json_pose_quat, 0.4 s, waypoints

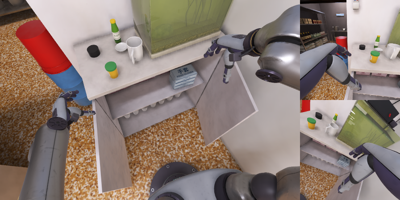R 443 -137 1209, 0 0 -100, 100 0 0, 106, tips 16 -12 136, 28 115 137, 6 116 138, -18 116 134. L 508 389 1084, 46 -44 -77, -84 -50 -21, 100, tips 17 7 137, 28 -109 138, 5 -110 138, -17 -110 134. Camera 154 174 1623, 47 -9 -88, -26 -96 -4
{"right": {"position": [0.443, -0.137, 1.209], "rotation": [0.000, 0.707, 0.707, 0.000], "gripper": 0.106, "thumb": [0.016, -0.012, 0.136], "index": [0.028, 0.115, 0.137], "middle": [0.006, 0.116, 0.138], "ring": [-0.018, 0.116, 0.134]}, "left": {"position": [0.508, 0.389, 1.084], "rotation": [0.072, 0.802, -0.493, 0.330], "gripper": 0.100, "thumb": [0.017, 0.007, 0.137], "index": [0.028, -0.109, 0.138], "middle": [0.005, -0.110, 0.138], "ring": [-0.017, -0.110, 0.134]}}

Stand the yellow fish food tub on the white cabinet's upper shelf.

{"left": {"position": [0.602, 0.334, 1.053], "rotation": [0.097, 0.831, -0.314, 0.448], "gripper": 0.099, "thumb": [0.017, 0.006, 0.137], "ring": [-0.018, -0.110, 0.134]}}
